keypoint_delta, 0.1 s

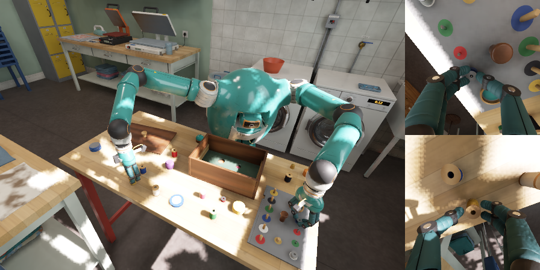R -275 638 578, 2 100 -2, 66 -2 -75, 30, tips 0 -24 145, 12 23 147, -12 23 147. L 373 655 410, 2 100 -3, -52 3 86, 9, tips 0 14 145, 12 -12 147, -12 -12 147. Base. Camera 679, 2 58 81, 100 -3 0

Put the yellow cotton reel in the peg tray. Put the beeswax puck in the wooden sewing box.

R500505500497500503503500497t500500500i500500499m500500499 L500500500505499492495499508t500490495i500508496m500508497 B500500500
